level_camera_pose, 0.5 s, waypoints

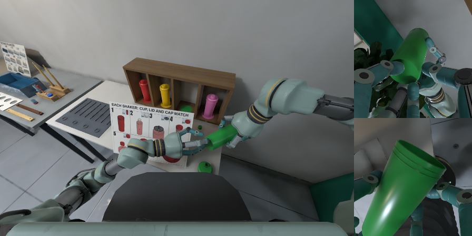R 211 409 257, -18 98 11, 45 18 -87, 51, tips 0 -52 146, 16 17 143, -17 17 143. L 97 392 236, 96 12 25, -24 -11 96, 30, tips 0 23 146, 20 -12 147, -20 -11 147. Base. Head 0 48. Camera 1444, 0 75 67, 100 0 0
R553602314482598511545518413051t500500500i500500500m500500500 L524598309596512525476489596030t500500500i500500500m500500500 B500500500 E500500

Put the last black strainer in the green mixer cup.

R553603315482598511545518413036t500529494i493483494m508483493 L514596309594531512492485599030 B500499500 E501500
